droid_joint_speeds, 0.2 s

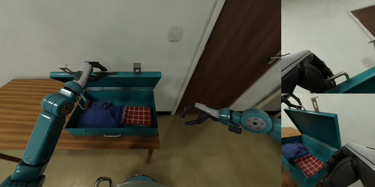R joints 0 77 -19 128 89 -25 15, 370 -212 253, -6 59 -81, 93 34 17, 21, tips 15 29 125, 21 64 126, 4 64 125. L joints 14 25 -7 128 26 -31 21, 530 173 414, 76 -47 -46, -52 0 -86, 0, tips 14 -39 124, 20 -51 124, 4 -48 123. Torso joints 379. Base. Head 0 46. Camera 127 0 677, 70 0 -72, 0 -100 0

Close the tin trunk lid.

[0.01, -0.01, 0.00, 0.00, 0.00, -0.01, 0.00, 0.78, 0.000, 0.000, 0.000, 0.000, 0.000, 0.000, 0.000, 0.000, 0.000, -0.42, 0.03, 0.05, 0.14, -0.03, 0.34, -0.06, 1.00, 0.000, 0.000, 0.000, 0.000, 0.000, 0.000, 0.000, 0.000, 0.000, 0.000, 0.000, 0.000, 0.00, 0.00, 0.00]
